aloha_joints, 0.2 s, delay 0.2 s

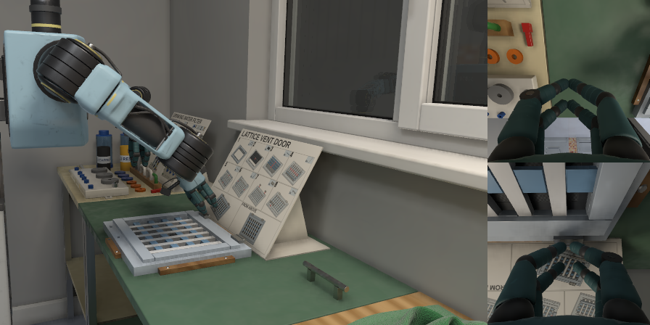R joints 53 4 -86 88 21 -85 -6, 468 70 52, 53 0 -85, 0 100 0, 4, tips 18 -11 129, 19 9 129, -19 14 131, -19 -14 131. L joints 91 93 -105 124 -98 79 -58, 350 376 136, 0 0 -100, 0 -100 0, 0, tips 19 6 131, 19 -7 131, -19 -9 131, -19 5 130. Torso joints 687. Base. Camera -47 -1134 421, 46 87 -18, 89 -46 3
[1.595, 1.617, -1.833, 2.170, -1.705, 1.376, -1.009, 0.00, 0.019, 0.006, 0.131, 0.019, -0.007, 0.131, -0.019, -0.009, 0.131, -0.019, 0.005, 0.130, 0.920, 0.075, -1.503, 1.534, 0.369, -1.491, -0.100, 0.03, 0.018, -0.011, 0.129, 0.019, 0.009, 0.129, -0.019, 0.014, 0.131, -0.019, -0.014, 0.131, 0.687, 0.000, 0.000, 0.000]

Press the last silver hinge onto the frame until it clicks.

[1.598, 1.619, -1.830, 2.174, -1.704, 1.381, -1.007, 0.00, 0.019, 0.004, 0.130, 0.019, -0.003, 0.129, -0.019, -0.005, 0.129, -0.019, 0.001, 0.129, 0.926, 0.088, -1.496, 1.578, 0.375, -1.523, -0.097, 0.32, 0.020, -0.025, 0.134, 0.019, 0.028, 0.135, -0.019, 0.015, 0.132, -0.019, -0.015, 0.131, 0.687, 0.000, 0.000, 0.000]
